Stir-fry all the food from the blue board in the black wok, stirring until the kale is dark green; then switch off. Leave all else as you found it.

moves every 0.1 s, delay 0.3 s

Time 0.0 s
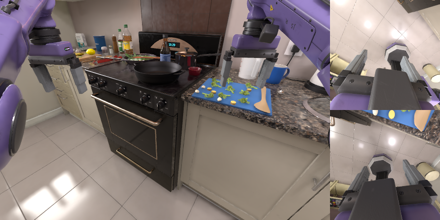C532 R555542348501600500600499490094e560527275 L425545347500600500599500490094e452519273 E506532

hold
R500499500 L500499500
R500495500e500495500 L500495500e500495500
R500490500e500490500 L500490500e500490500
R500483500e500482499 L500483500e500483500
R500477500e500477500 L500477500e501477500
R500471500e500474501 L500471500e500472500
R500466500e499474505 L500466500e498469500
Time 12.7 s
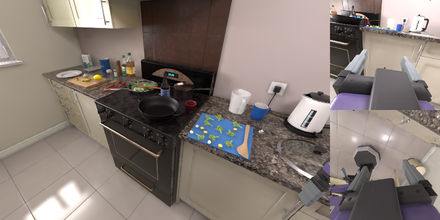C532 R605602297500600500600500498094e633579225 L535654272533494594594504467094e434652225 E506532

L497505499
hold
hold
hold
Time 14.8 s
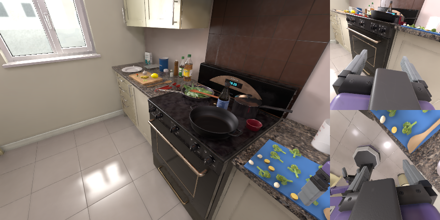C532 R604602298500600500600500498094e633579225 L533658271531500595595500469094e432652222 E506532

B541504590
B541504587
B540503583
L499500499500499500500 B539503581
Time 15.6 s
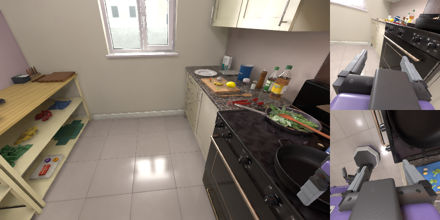C532 R604602298500600500600500499094e633579225 L533658271530500595595500470094e432652221 E506532

B526502554
L500500499 B522502546
B518502539
B514501530
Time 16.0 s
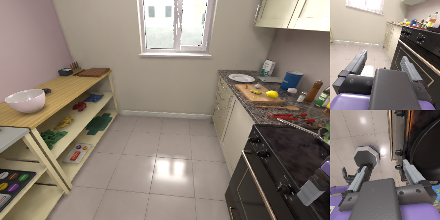C532 R604602297500600500600500499094e633579225 L533658271530500595595500470094e433652221 E506532

R500500498 B510501522
B506501514
R501500498500501500500 B503501506
L501499498 B502501498
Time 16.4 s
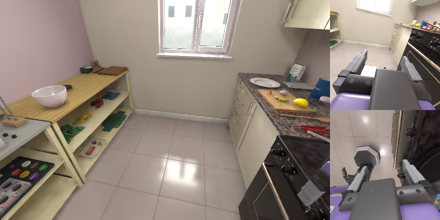C532 R604602297500600500600500499094e633579225 L533658271530500595595500470094e433652221 E506532

B504501490
B506501481
L500500501 B510501472
R500500500 B512501464
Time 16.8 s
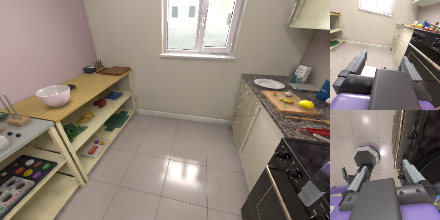C532 R605602297500600500600500499094e633579225 L533658271530500595595500470094e433652222 E506532

L500500500500501500500 B515500456
R500500499 B517500448
R501500499 B520500441
B522499435
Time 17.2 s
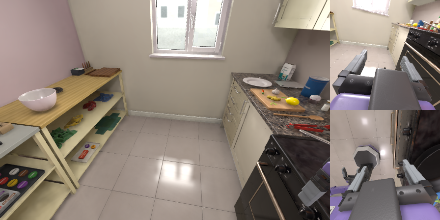C532 R605602297500600500600500498094e633579225 L533658271530500595595500470094e433652221 E506532

R501500500 B523499427
B525499421
B527498417
B529498412
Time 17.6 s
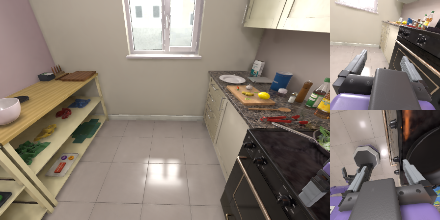C532 R605602297500600500600500498094e633579224 L533658271531500595595500469094e433652221 E506532

B530497407
L501500500 B531497405
R501500499 B532497402
B533496402
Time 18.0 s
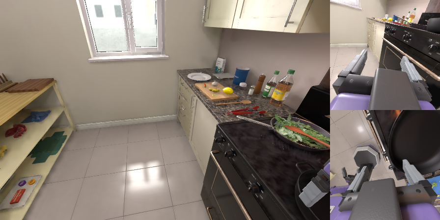C532 R605602297500600500600500498094e633579224 L533658271531500595595500469094e433652221 E506532

B534496401
B534496402
B533496405
B533496405
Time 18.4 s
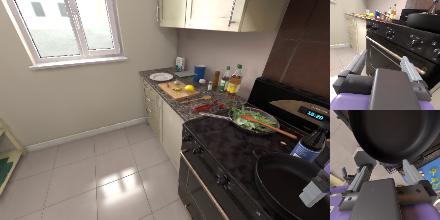C532 R605602297500600500600500498094e633579224 L534658271531500595595500469094e433652222 E506532

B532496408
B532496411
B530496414
B530496419
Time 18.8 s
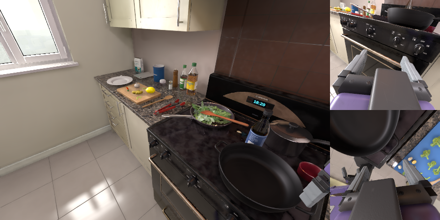C532 R605602297500600500600500498094e633580224 L534658271531500595595500469094e433652222 E506532

B528497424
R500500500 B527497430
R499500501 B524497434
B522497438
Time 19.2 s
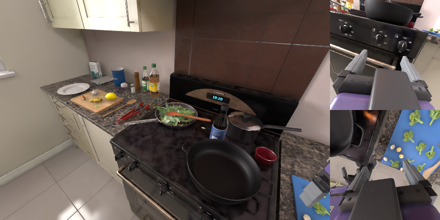C532 R605602297500600500600500498094e633580224 L534658271531500595595500469094e433652222 E506532

B520498445
B519498451
L499500500 B516498456
R499500501 B514498462
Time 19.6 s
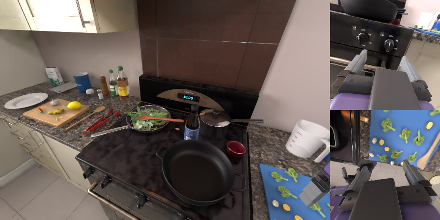C532 R605602297500600500600500498094e633579224 L533658271531500595595500469094e433652221 E506532

B511498469
B508498476
B505498483
R499500501 L499500500 B503498490
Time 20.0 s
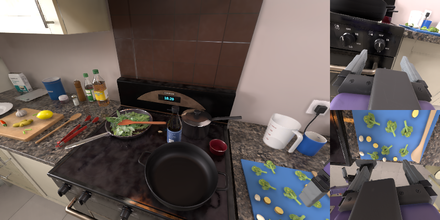C532 R605602297500600500600500498094e633579224 L533658271531500595595500469094e433652221 E506532

hold
R499500501
hold
hold
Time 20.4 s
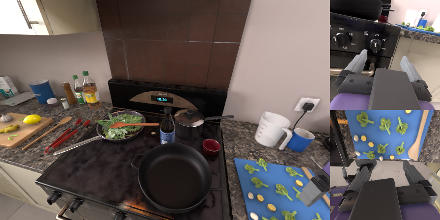C532 R605602297500600500600500498094e633579225 L533658271531500595595500469094e432652222 E506532

B500500500 E498501
R500500500 E481510
E452527
E418545
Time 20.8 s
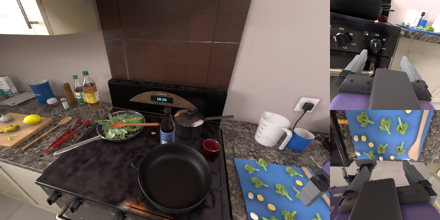C532 R605602297500600500600500499094e633579225 L533658271531500595595500469094e432652222 E506532

E396558
E394559
E414548
hold
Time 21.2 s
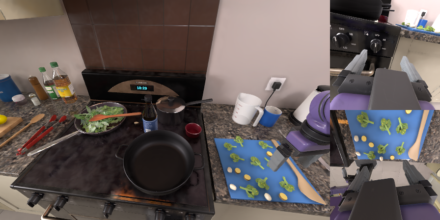C540 R584600323500600500597500524094e630576260 L521655279506500600600500494094e436649206 E491540

hold
hold
hold
hold
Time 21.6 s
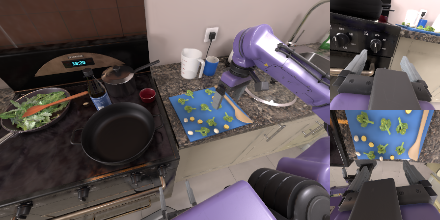C550 R553596345500600500586500551094e615573298 L506652285477500597597500523094e445645191 E475550

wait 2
L485497507500498500466
L472495514500496500462
L467495521
L471495524500496500500
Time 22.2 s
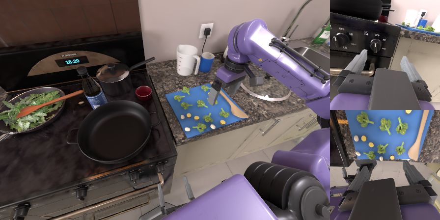C550 R552596346500600500586500551094e615573299 L505651286476500597597500524089e446645191 E474550

L479497525
L486499524
L492499518
hold
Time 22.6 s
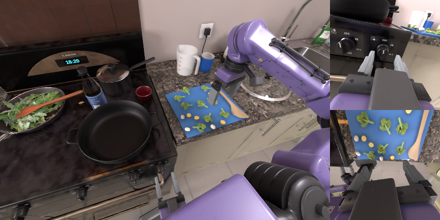C550 R552596346500600500586500551094e615573299 L496650292472500596596500528056e442646192 E474550

hold
hold
hold
L500500500500500500460
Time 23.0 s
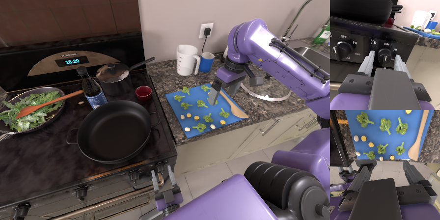C550 R552596346500600500586500551094e615573299 L494650297472500596596500528056e442646194 E474550

L500500500500500500460
L500500500500500500460
L500500500500500500490
L500500500500500500490
L500500500500500500490
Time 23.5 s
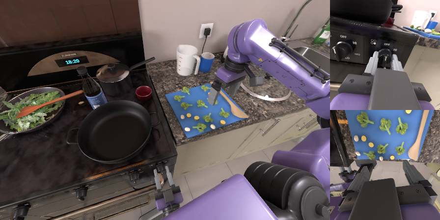C550 R552596346500600500586500551094e615573299 L494650297472500596596500528037e442646194 E474550

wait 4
L500500500496500515500
L500500500491500531500
L500500500487500545500e494501507
L500500500485500552500
L500500500485500554500
L500500500485500552500
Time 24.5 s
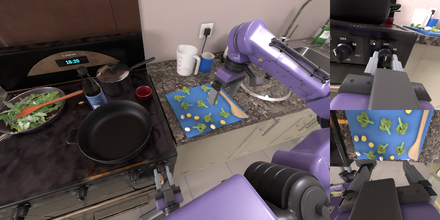C550 R552596346500600500586500551094e615573299 L494650297472500596595516528037e442646195 E474550

L500500500489500539500
L500500500493500524500
hold
hold
